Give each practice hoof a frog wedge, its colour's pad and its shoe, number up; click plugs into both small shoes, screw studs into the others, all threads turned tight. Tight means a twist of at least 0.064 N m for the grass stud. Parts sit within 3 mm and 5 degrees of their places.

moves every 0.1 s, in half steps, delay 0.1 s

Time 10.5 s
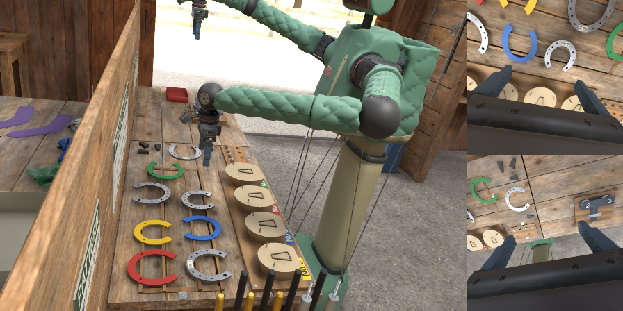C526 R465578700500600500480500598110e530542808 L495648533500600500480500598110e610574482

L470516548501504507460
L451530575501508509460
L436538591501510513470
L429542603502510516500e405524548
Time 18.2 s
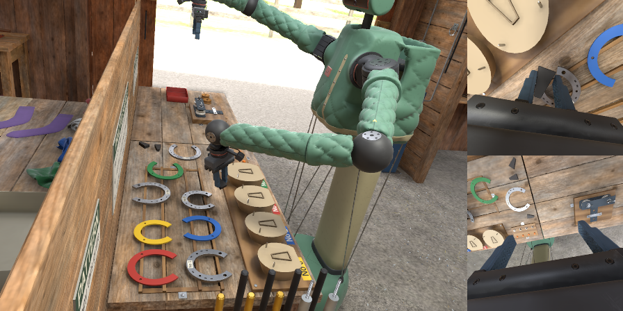C526 R465578700500600500480500598110e530541808 L517681544520598509442519421029e614600483

L615492406486428471500e580470474
L615496408484428470500
L611494411480430468500
L610494413478434470500
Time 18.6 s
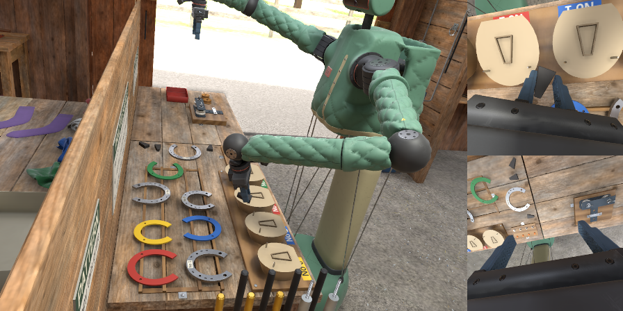C526 R465578700500600500480500598110e530542808 L540680524534593514494517402029e635593477

L604496417477438471500
L580510440483454478500
L546522467488474487500
L521518485494488493500
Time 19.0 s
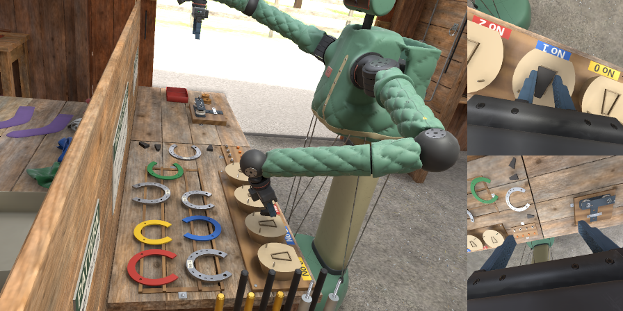C526 R465578700500600500480500598110e530542808 L559681509544588517534501406029e651588474

L506506496497496497500
hold
hold
hold
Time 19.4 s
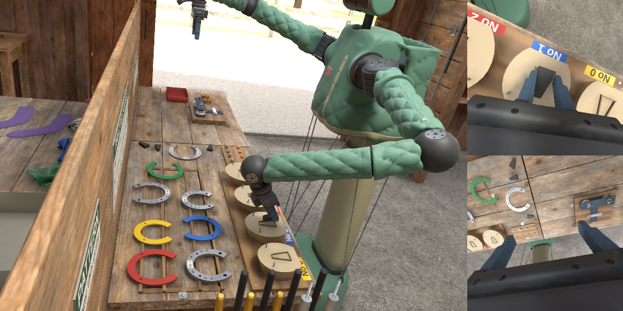C526 R464579700500600500480500598110e530542808 L560683508546587516537498407029e652589474

hold
L502494505
hold
L500496504
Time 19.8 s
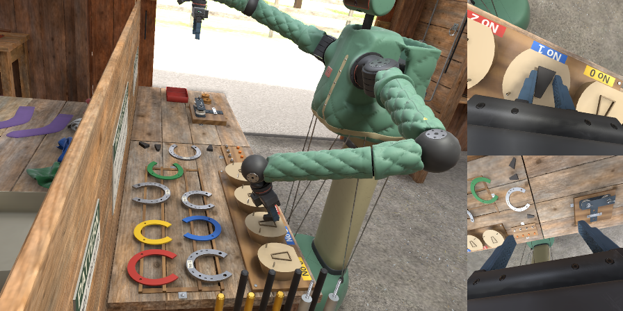C526 R465578700500600500480500598110e530542808 L561683508546588516537498407029e652589474

hold
hold
hold
L501510503
L499522502
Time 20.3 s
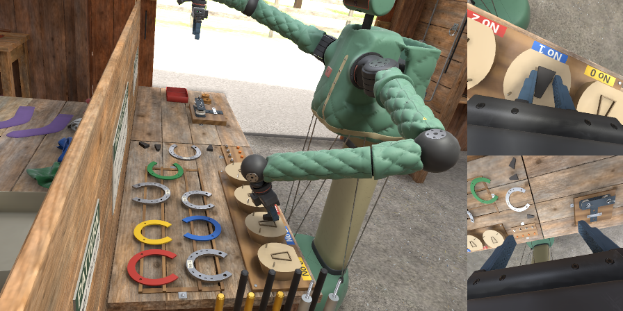C526 R465578700500600500480500598110e530542808 L560683508546587516537498407029e652589474

L499522502
L497512501
L495504502
L495498502499500502500
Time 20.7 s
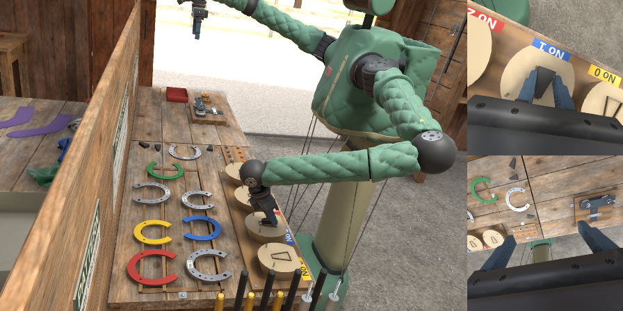C526 R465578700500600500480500598110e530542808 L560687508546587516537498407029e650590475

L497500501500500506500
L501502503498500510500
L504502501497500512500
L504502501498500510500
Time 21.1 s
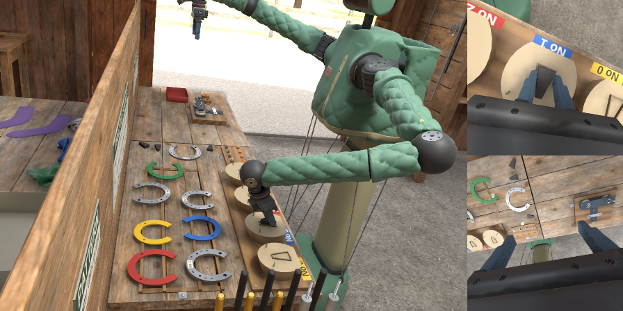C526 R465578700500600500480500598110e530542808 L559688508542589516537499407029e651590475

L504502501500500506500
hold
hold
hold
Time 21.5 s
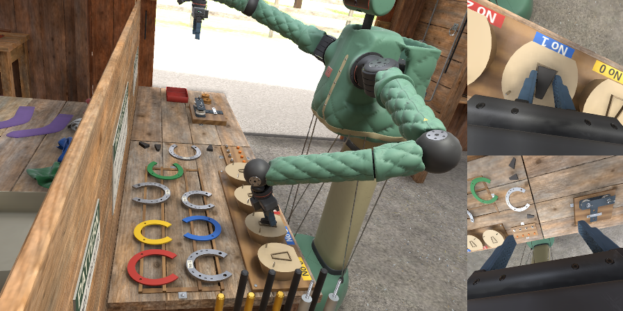C526 R465578700500600500480500598110e530542808 L559689508538591515537500407029e653589474

L504494501501502498500
L504488501504504495500
L503488503507506494500
L502492505507506492500
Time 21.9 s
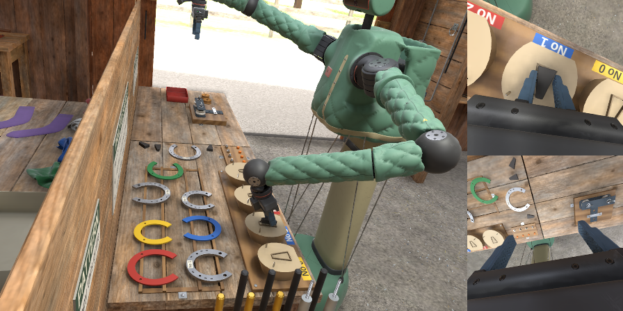C526 R465578700500600500480500598110e530542808 L559688508540590516535501406029e652589474

L502494505508508490500
L503496503510508491500
L503496503510506491500
L503496503508506490500
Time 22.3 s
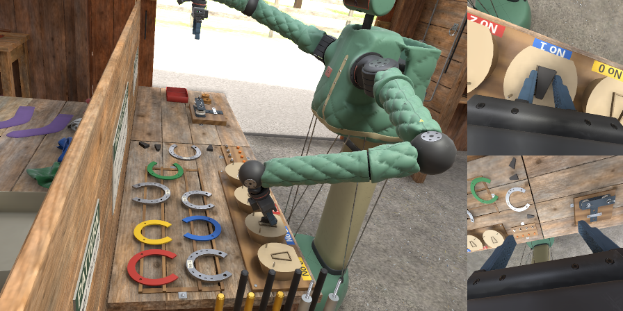C526 R465578700500600500480500598110e530542808 L560687509546587519531505405029e650591475

L503496503508508490500
L503496503507506492500
L503496503506504496500
hold
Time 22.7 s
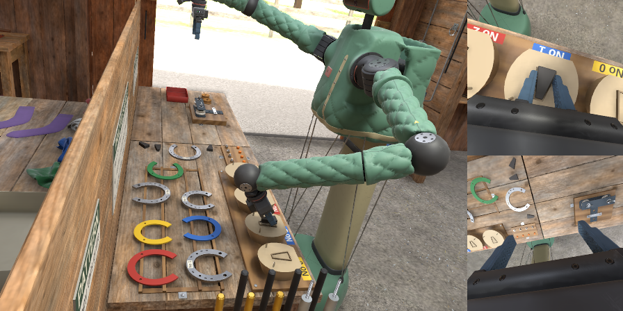C526 R465578700500600500480500598110e530542808 L560687509552582522527509404029e646592475

hold
L501496503
hold
L501500503498498499500
L502502501497498497500
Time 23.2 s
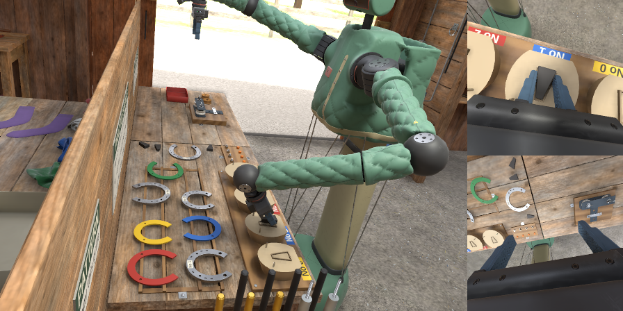C526 R465578700500600500480500598110e530542808 L560687509553581523526510404029e646593475

L497502501
L496500500
L497502501498500506500e491498501
L502502501497500512500
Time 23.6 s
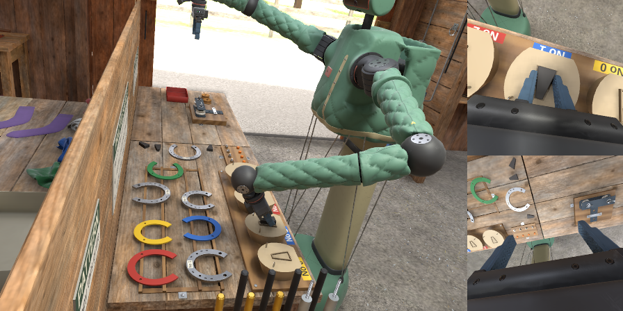C526 R465578700500600500480500598110e530542808 L559689509554581523527509404029e644593475

L504502501
hold
hold
hold
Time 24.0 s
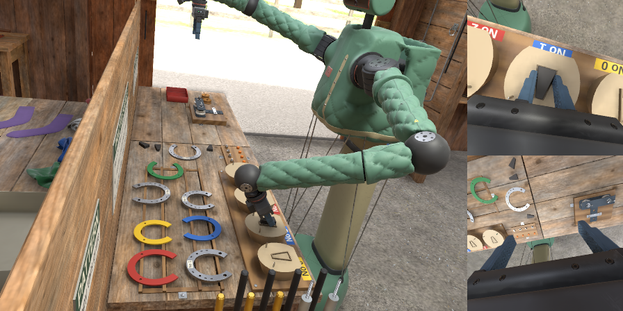C526 R465578700500600500480500598110e530542808 L559689509550584522526509404029e646592475

L501500503500500500513
hold
hold
L503494503
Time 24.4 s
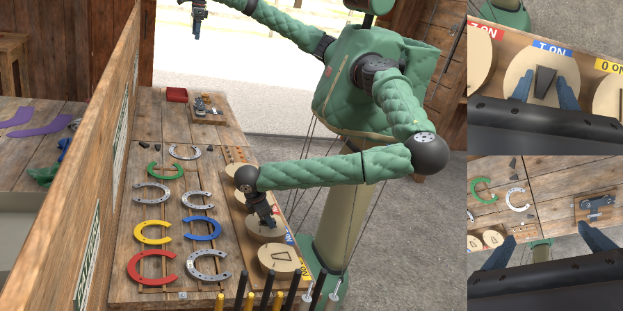C526 R465578700500600500480500598110e530542808 L559689508551584522526509404042e646592475

hold
hold
hold
hold
L504496501496498516500
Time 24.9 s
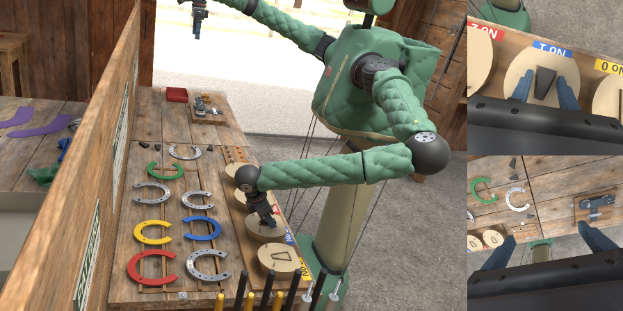C526 R465578700500600500480500598110e530542808 L559689509550584522526509404042e646592475

L507494505491496529500
L508492507493498523500
R505496504 L504494512
L500496511
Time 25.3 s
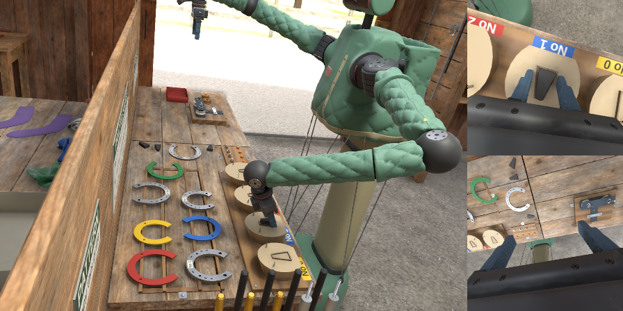C526 R465578700500600500480500598110e530542808 L560688509538590519527509404042e654589474

L498498510
hold
hold
hold
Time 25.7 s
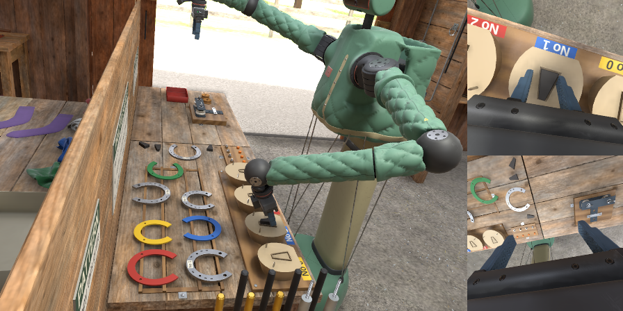C526 R464579700500600500480500598110e529542808 L560688510538591519526509404042e653589474

hold
hold
hold
hold
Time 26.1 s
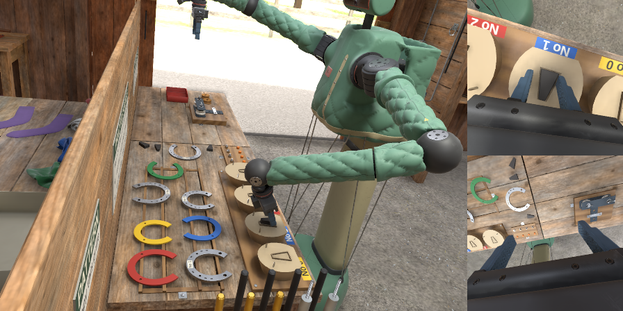C526 R465578700500600500480500598110e530542808 L560688511538591519526509404042e653589474

L501490498
L500480494
L499470493
L497468497
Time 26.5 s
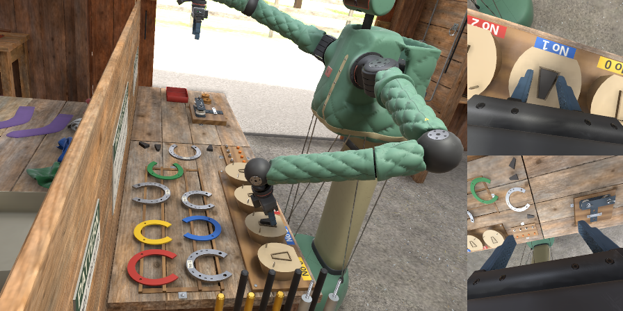C526 R465578700500600500480500598110e530542808 L559687510538591519526509404042e654588474

L498478499
hold
L501496503
hold
L500494506
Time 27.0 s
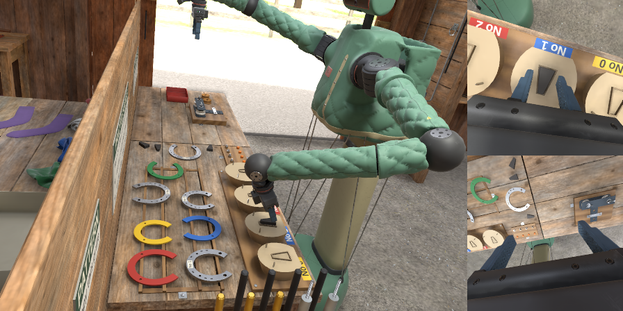C526 R465578700500600500480500598110e530542808 L559683509538591519526509404042e654588474

L485488520497496501500
L467482540494494504530
L438488568489492506500
L419496590486490509500e402528513
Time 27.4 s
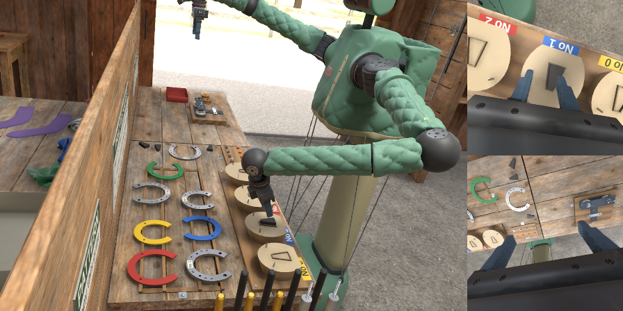C526 R465578700500600500480500598110e530542808 L554681514536592517529507405048e652588474

L405500602485488511500
L404500604485488511500
L407504603485488511500
L405506606487486512500
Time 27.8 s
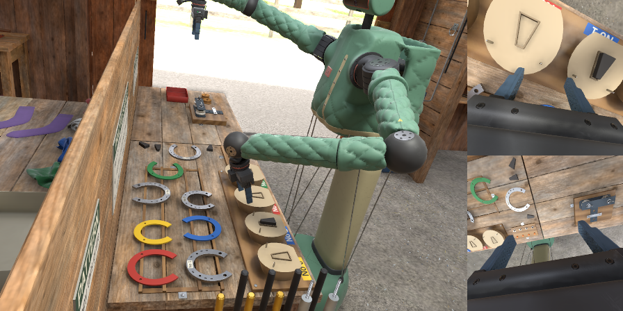C526 R464579700500600500480500598110e530542808 L534682535528595510537499407072e633594477

L406508605486486514500
L406508605486486514500e373534553
L407508603487488512500e375530558
L404510606486488514500e374532568
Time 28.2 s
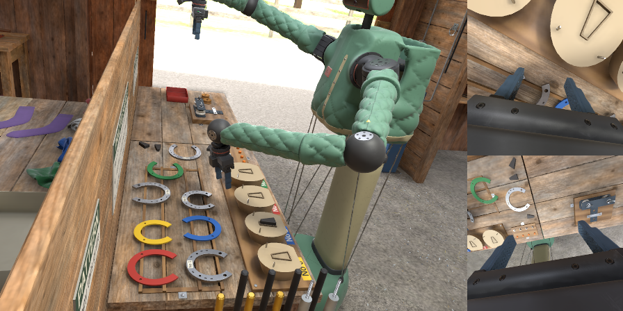C526 R465578700500600500480500598110e530542808 L517684554520598503545493411072e610601485

L405512602486486514500e380532573
L404510604488486514500
L408508601488486514500
L408508601488488514500
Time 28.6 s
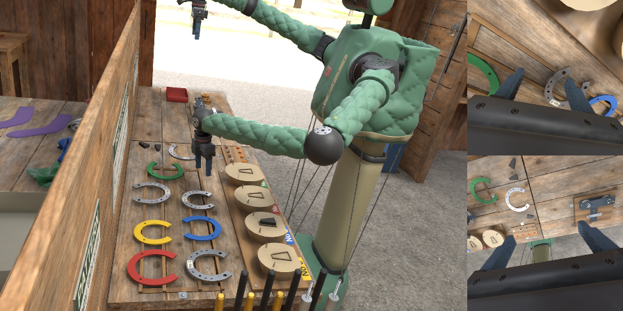C526 R464579700500600500480500598110e530542808 L493687578510599494556489418072e586607499

L406510600488488514500
L406510600490486515500
L408510601489486517500
L409510599489488517500e408514616
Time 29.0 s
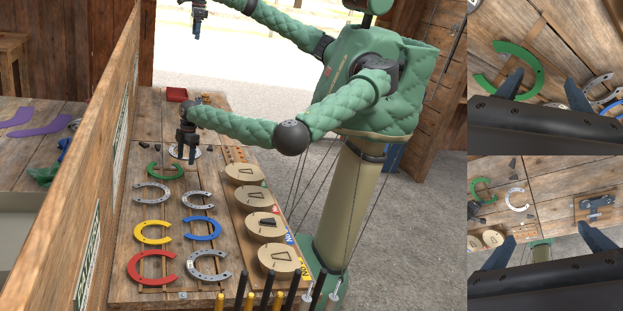C526 R464579701500600500480500598110e530542808 L473689600501599486565489425072e565612518

L406510600490488515500e411510624
L405508598491488516500
L406510600491486518500
L407508596491486518500
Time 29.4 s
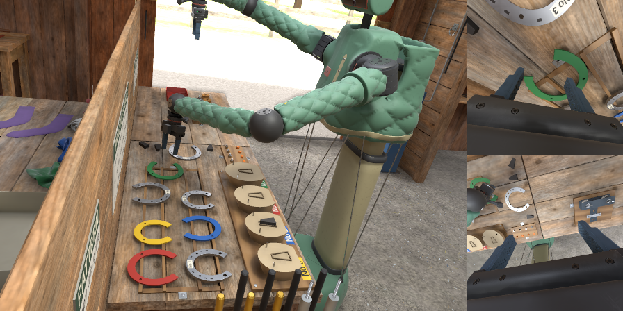C526 R464579701500600500480500598110e530541808 L455692619494598480571490431072e547614542

L407508596491488518500
L406508600491488518500
L410508595491488518500
L413508592493490519500
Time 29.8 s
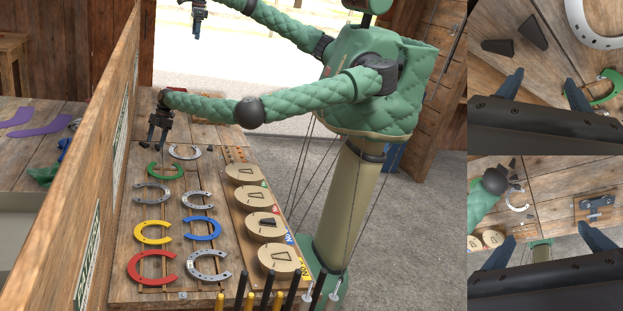C526 R464579701500600500480500598110e530541808 L432695643484594471580495440072e535615570

L435512566495492513500
L459516544496494509500
L481512516
hold
